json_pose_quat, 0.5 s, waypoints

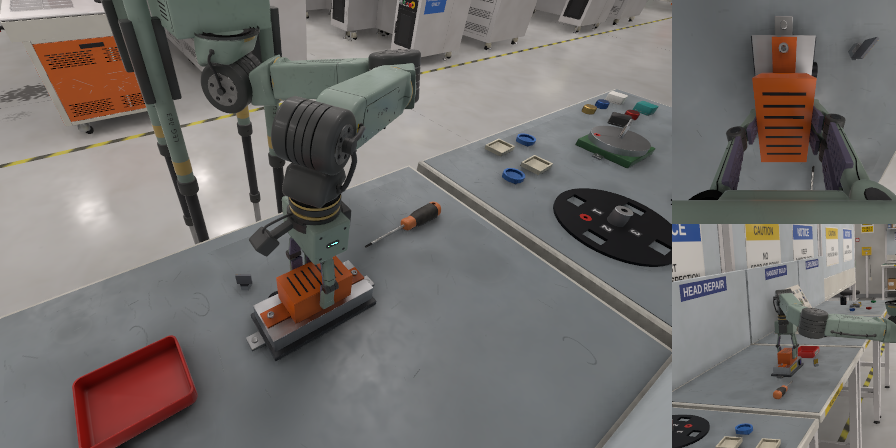R 716 -92 76, -1 0 -100, -100 1 1, 55. Base. Camera 1000 -266 499, -60 44 -67, 56 83 4
{"arm": {"position": [0.716, -0.092, 0.076], "rotation": [0.002, 0.704, -0.711, -0.003], "gripper": 0.055}, "base": [0.000, 0.000, 0.000]}

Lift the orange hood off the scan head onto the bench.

{"arm": {"position": [0.716, -0.092, 0.077], "rotation": [0.002, 0.704, -0.710, -0.002], "gripper": 0.046}}
